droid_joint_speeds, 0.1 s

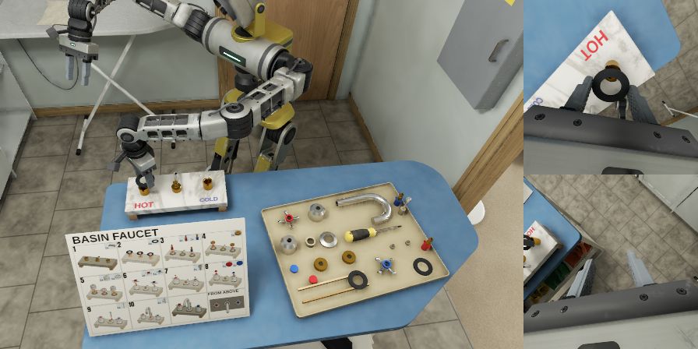R joints 139 65 -124 103 -79 70 21, 498 -318 297, 46 12 -88, 24 -97 0, 52. L joints 92 5 -97 54 -84 86 43, 552 26 123, 0 0 -100, -11 -99 0, 57. Torso joints 435. Base. Camera 922 748 1040, -52 -38 -76, -63 77 5

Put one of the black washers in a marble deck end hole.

[0.00, 0.00, 0.00, -0.01, 0.00, 0.00, 0.00, 0.53, -0.06, -0.11, -0.01, -0.26, -0.02, -0.03, -0.15, 0.57, -0.001, 0.000, 0.000, 0.00]
